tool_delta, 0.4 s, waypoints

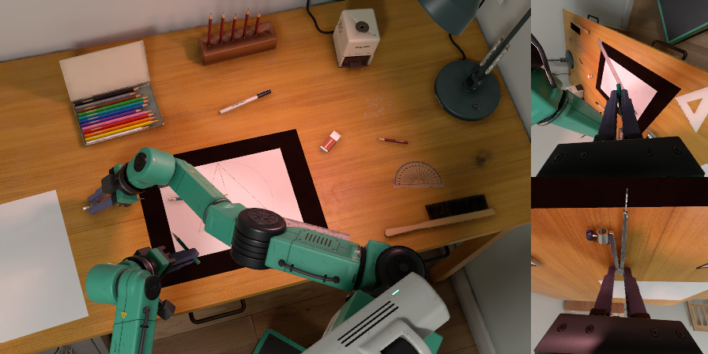R -206 1566 554, -59 80 -10, 16 0 -99, 16. L 8 1396 394, 57 70 43, -49 71 -50, 7. Camera 1581, 10 92 37, 99 -11 0

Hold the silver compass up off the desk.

R483500476500500499484 L500500500500500500498
